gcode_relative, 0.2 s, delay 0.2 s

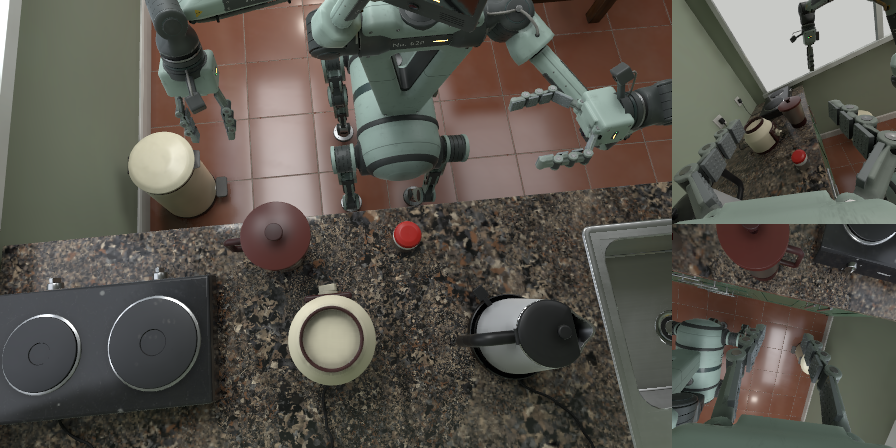R 371 -456 266, 27 0 -96, 0 -100 0, 55. L 468 87 339, 9 -99 -7, -97 -7 -25, 116. Camera 785 -258 1052, -26 2 -97, 10 100 -1

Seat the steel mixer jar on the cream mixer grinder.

T1 G91 G1 X16.2 Y-2.1 Z-22.9 A-0.2 B-7.6 C0.0 S35.8
